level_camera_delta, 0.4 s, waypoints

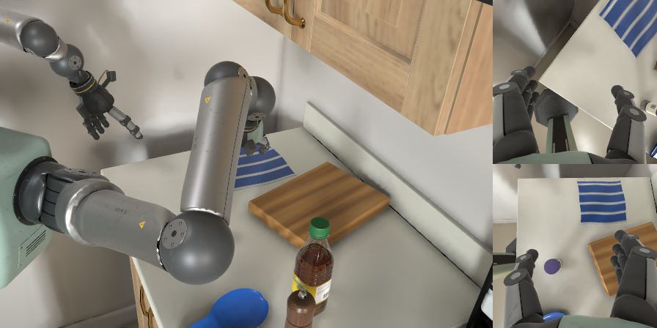R -17 579 927, -18 80 57, 90 -10 42, 120, tips 0 -70 145, 23 68 147, 0 68 147, -23 68 147. L -316 666 1139, 35 91 21, 84 -21 -51, 119, tips 0 70 145, 23 -67 147, 0 -67 147, -23 -67 147. Camera 810, 2 55 83, 100 -3 0

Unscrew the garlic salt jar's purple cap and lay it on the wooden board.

R495511497494497496486t500509500i500493500m500493500r500493500 L559513446464436470486t500491500i500507500m500507500r500507500
